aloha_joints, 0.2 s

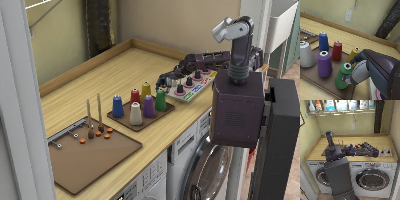R joints 110 115 -122 120 64 -39 54, 365 -420 93, 24 35 -90, 86 -51 3, 20, tips 13 16 104, 13 61 105, 6 36 61, -9 34 54, -18 33 49. Torso joints 830. Base. Camera 107 1213 1054, 16 -84 -52, -98 -19 0
[1.925, 1.999, -2.123, 2.101, 1.113, -0.687, 0.949, 0.25, 0.013, 0.016, 0.104, 0.013, 0.061, 0.105, 0.006, 0.036, 0.061, -0.009, 0.034, 0.054, -0.018, 0.033, 0.049, 0.830, 0.000, 0.000, 0.000]

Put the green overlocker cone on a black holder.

[1.919, 2.002, -2.083, 2.111, 1.139, -0.716, 0.938, 0.06, 0.014, 0.031, 0.101, 0.014, 0.046, 0.102, 0.006, 0.036, 0.058, -0.009, 0.034, 0.052, -0.017, 0.033, 0.047, 0.830, 0.000, 0.000, 0.000]
